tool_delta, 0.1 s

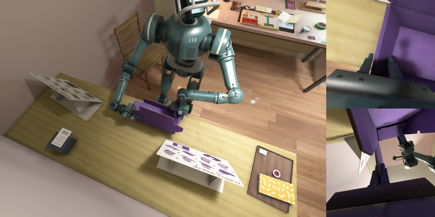R -158 887 393, 92 -2 -38, 38 0 92, 3. L 94 959 418, -5 95 -31, -93 7 36, 42. Base. Camera 1007, -2 89 45, 100 2 0

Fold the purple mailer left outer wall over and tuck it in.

R503500499500501500498 L498498508503500500478
